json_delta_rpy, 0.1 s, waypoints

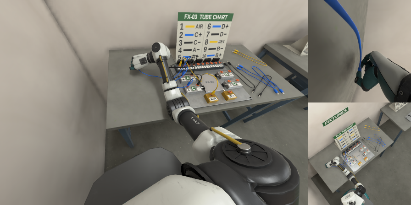R 709 -211 32, 77 16 -62, -21 98 0, 2, tips 18 34 106, 18 58 107, 7 44 64, -10 41 58, -21 41 52. Base. Head -27 48. Camera 143 -39 486, 46 -30 -84, -44 -89 8

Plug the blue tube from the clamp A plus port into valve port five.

{"arm": {"position": {"x": 0.0, "y": 0.0, "z": 8.1}, "grip": 0.00, "thumb": {"thumb_x": -0.1, "thumb_y": 4.6, "thumb_z": -3.0}, "index": {"index_x": 1.1, "index_y": -5.4, "index_z": -3.3}, "middle": {"middle_x": 0.0, "middle_y": 0.8, "middle_z": -1.3}, "ring": {"ring_x": -0.9, "ring_y": 0.7, "ring_z": -0.7}, "little": {"little_x": 0.4, "little_y": -0.2, "little_z": 0.0}}, "head": {"pan": 0.2, "tilt": 0.0}}
